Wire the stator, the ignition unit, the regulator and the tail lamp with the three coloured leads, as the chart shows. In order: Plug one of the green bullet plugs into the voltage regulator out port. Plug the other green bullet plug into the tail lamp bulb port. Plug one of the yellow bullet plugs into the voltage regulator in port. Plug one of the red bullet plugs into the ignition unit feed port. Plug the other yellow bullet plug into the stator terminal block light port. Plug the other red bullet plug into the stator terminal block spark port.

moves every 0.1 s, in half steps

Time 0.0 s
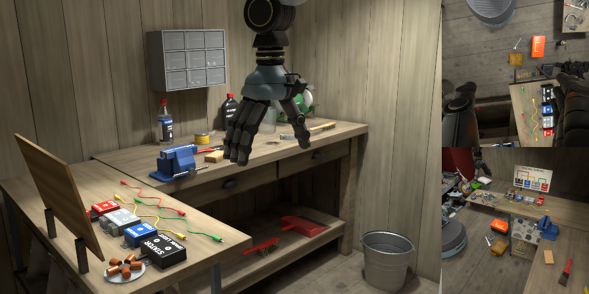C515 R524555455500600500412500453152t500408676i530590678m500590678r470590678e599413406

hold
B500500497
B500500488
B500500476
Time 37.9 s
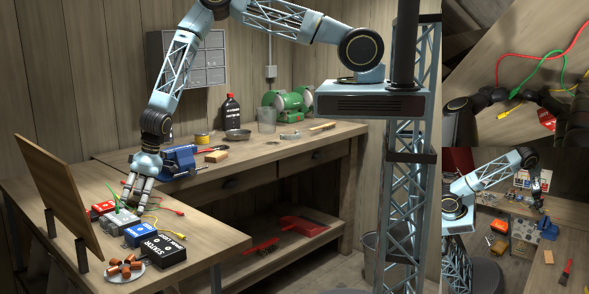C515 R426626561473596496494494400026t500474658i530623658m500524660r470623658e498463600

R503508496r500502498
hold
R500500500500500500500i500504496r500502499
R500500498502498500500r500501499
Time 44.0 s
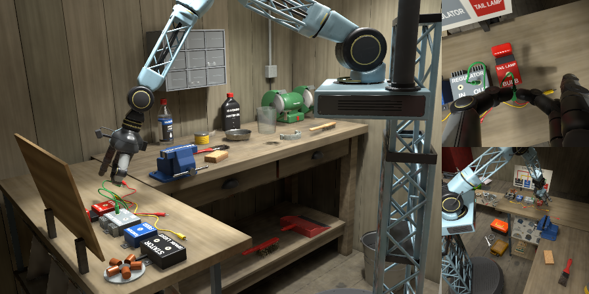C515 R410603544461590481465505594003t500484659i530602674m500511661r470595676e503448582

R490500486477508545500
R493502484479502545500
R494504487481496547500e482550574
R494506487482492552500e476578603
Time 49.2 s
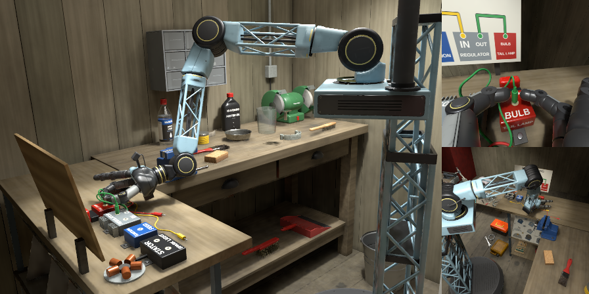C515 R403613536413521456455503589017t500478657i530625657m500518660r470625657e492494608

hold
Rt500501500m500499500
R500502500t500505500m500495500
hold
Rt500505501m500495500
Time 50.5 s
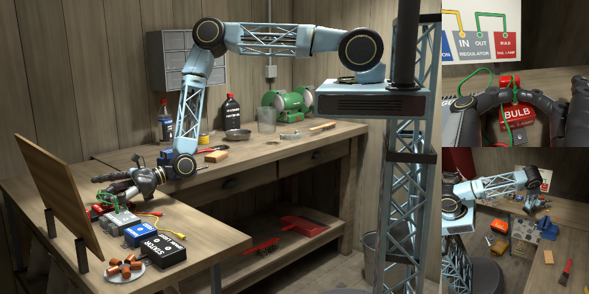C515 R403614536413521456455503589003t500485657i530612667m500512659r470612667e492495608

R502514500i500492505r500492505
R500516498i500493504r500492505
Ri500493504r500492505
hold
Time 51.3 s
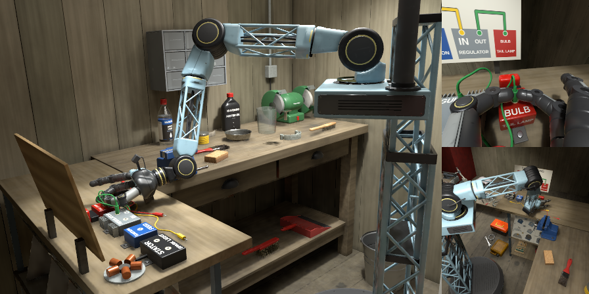C515 R403615536413521456456503590003t500485657i530598675m500512659r470598675e491496608

R500496500e499494494
R500496498t500517489r500497501
hold
R500500500
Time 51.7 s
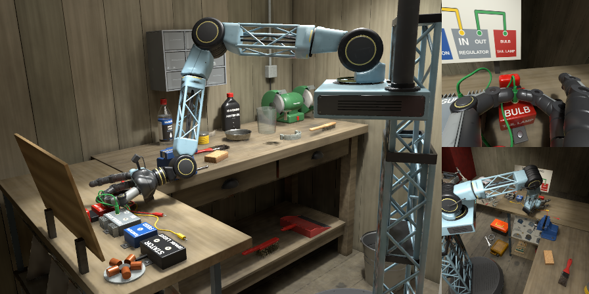C515 R403615536413521456455503589003t500485657i530594677m500512660r470595676e491495607

R500504500
hold
hold
R502502500t500514491i500503498m500475483r500503499
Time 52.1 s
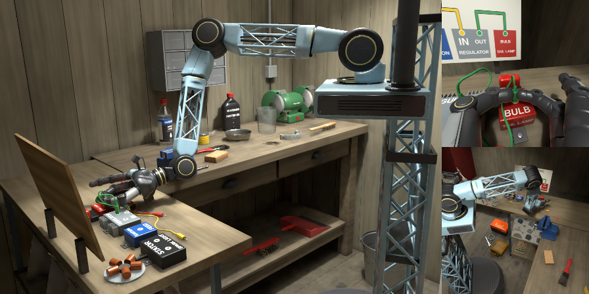C515 R403615536413521456455503589003t500485657i530594677m500512659r470595676e491495607

R502500500t500502497i500515492m500492493r500514493
R504500501t500487501i500524486m500512499r500521487
R504500501t500481501i500521486m500520500r500522486
R507496503t500480502i500514489m500522502r500516489
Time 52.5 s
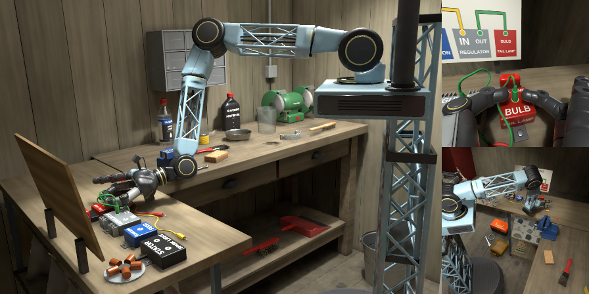C515 R404615536413521456455503589029t500473657i530617663m500525659r470618663e491495608

R511494506t500484501i500505495m500512501r500510492
R519490508502502498500t500488501i500504497m500504501
R527488507503504493500r500503497
R538484501503512484500
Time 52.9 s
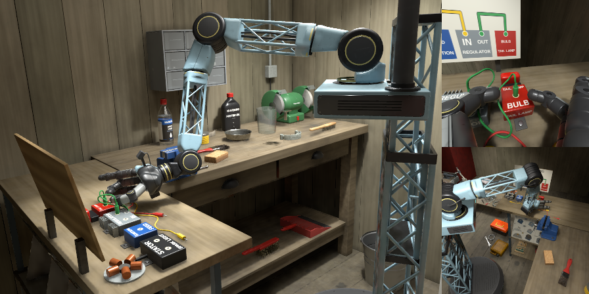C515 R408612538413525459458504591050t500459658i530619662m500533660r470622660e492491609

R547480499504518476500t500502500i500505496m500499500
R549480489508524471500t500506500i500505496r500504496
R548484485509528465500
R544486482507530463500t500505500i500502498
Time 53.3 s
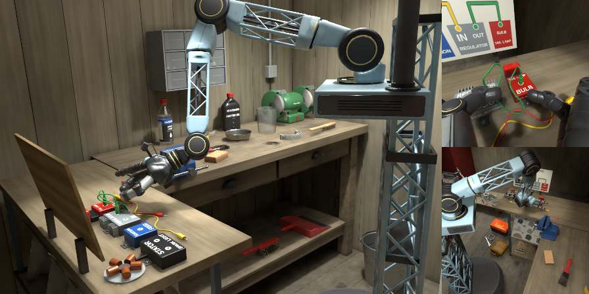C515 R419609536415546476476507597045t500464658i530623659m500532660r470622659e494474601

R540488481507530465500i500502498e515414419
R537488478507528465500e517424410
R535490478504528466500i500503497e521428412
R533490478502530468500e522438419
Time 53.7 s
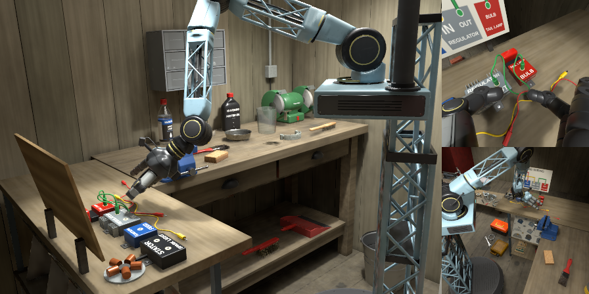C515 R427608533426566494499507600043t500466658i530622659m500532660r470622659e498458585

R532492480500530469500e523446421
R532492480500530469500e530446408
R530492479499530471500e529452410
R527492477499528473500e526464426
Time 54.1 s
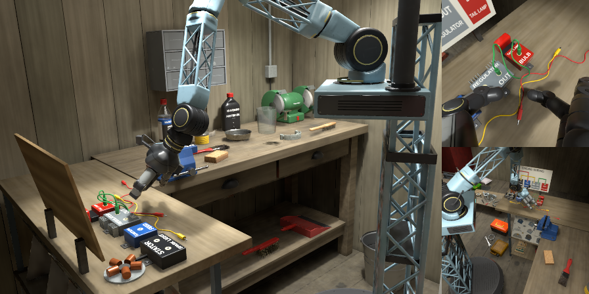C515 R435607529441580508522507597043t500466658i530622659m500532660r470622659e503448569

R525496478497528475500e521474441
R524496480496528477500e512486468
R527496477494530477500e497502507
R529500475491534474500e482522541
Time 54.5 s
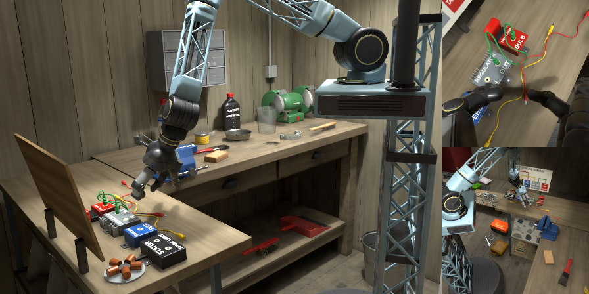C515 R441606524458590515543505590043t500466658i530622659m500532660r470622659e505445563

R532502473489538473500e474536560
R535504468485546471500e473542556
R540506461481554470500e477542545
R539508456477558471500e478542539
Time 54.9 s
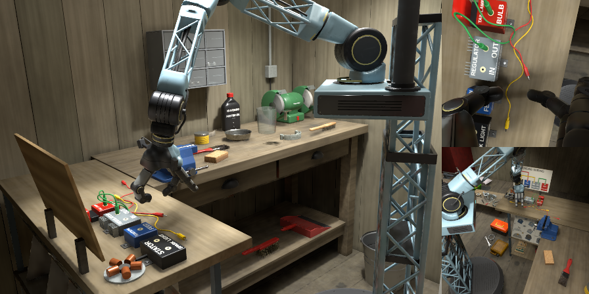C515 R450607516484598514573502568043t500466658i530622659m500532660r470622659e500452574

R539512455475560473500e480540539
R535514456472560476500e483536535
R533518453471562482500e487530534
R533518453472564487500e491522527
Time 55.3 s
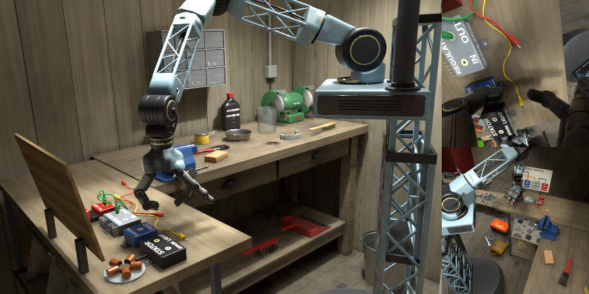C515 R458611506502600498596499527043t500466658i530622659m500532660r470622659e497459580

R532518451473564491500e495512515
R530520451474564495500e500500498
R530524451476564497500e505488472
R527524454480560500500e510478449
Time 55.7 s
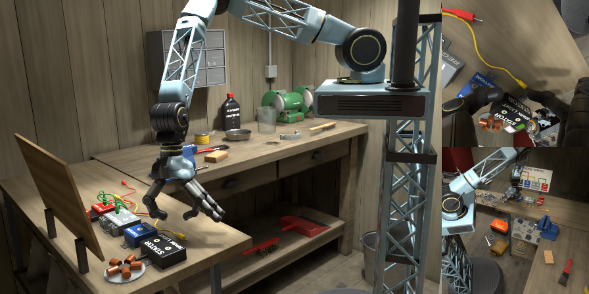C515 R465615495499598480598496480043t500466658i530622659m500532660r470622659e497459578

R522526459482552501500e514474427
R518524469487540502500e515478421
R512520478491528502500e516484428
R506516489496516501500e512492449
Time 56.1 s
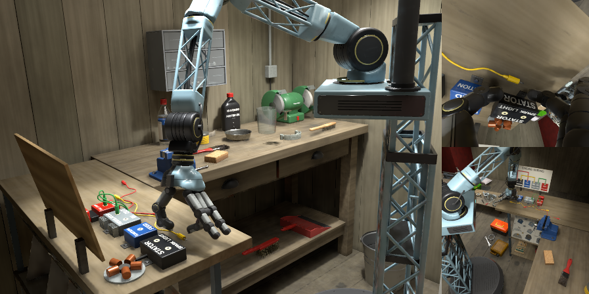C515 R468621489492596473589494454043t500466658i530622659m500532660r470622659e500454562

R503512496498508502500e505498472
Re500502488
R500502500
hold
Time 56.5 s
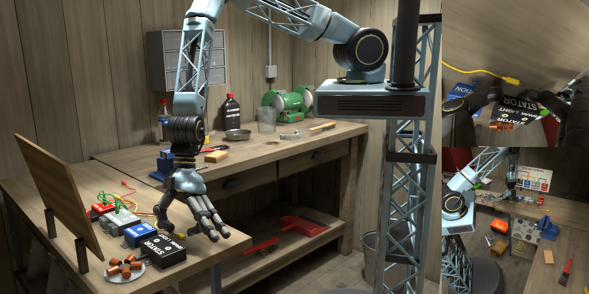C515 R468622489491596473588495452043t500466658i530622659m500532660r470622659e501454558

hold
hold
R502500500
R503504496
R503508494500498500500
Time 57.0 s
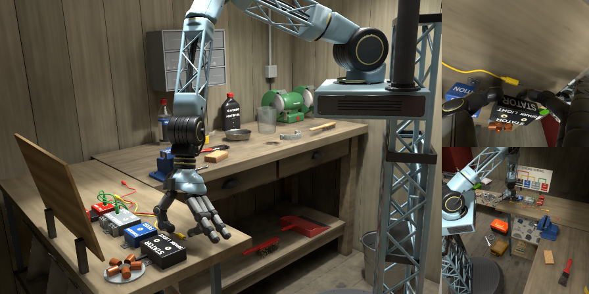C515 R469622488491596473588495452043t500466658i530622659m500532660r470622659e501455558

R503510494
R503510496500498498500
R503510496
R500510500500498500500
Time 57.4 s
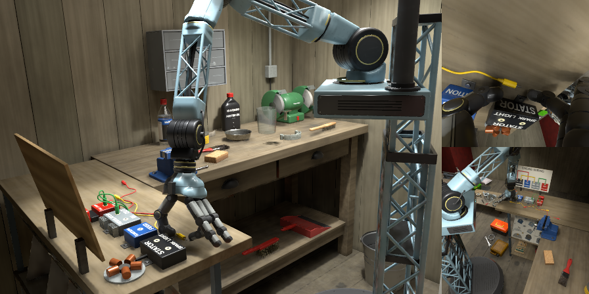C515 R469625487492596473589494454043t500466658i530622659m500532660r470622659e500457558

R500510500
R500510500
R500510500
R500510500
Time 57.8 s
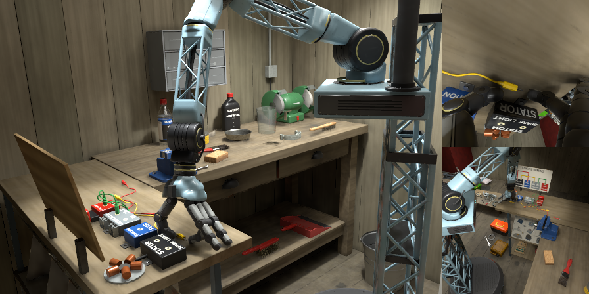C515 R469627487492596473589494454042t500467657i530622659m500532660r470622659e499458557

R502498500
Rt500499501
hold
R500500500
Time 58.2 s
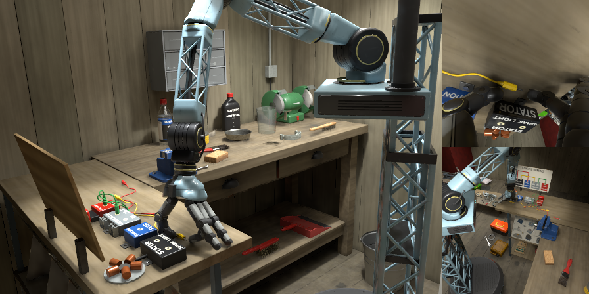C515 R469626487492596473589494454042t500466658i530622659m500532660r470622659e499458556

hold
hold
R505500507t500504500i500503497m500497500r500503497
R509500516t500506500m500493500
R512500521500494500500m500491500
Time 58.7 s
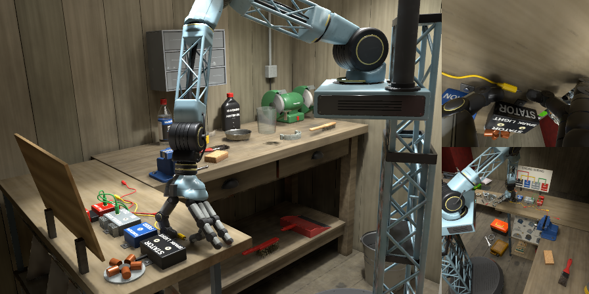C515 R470626489492596473589494454037t500469658i530622660m500529660r470622660e500458557

R512500521502484500500t500504500i500503497m500495500r500503497
R512500521502468500500t500503500m500495500e483520568
R512500521500456500500e473542599
R510500524498448498500t500503500e471556619
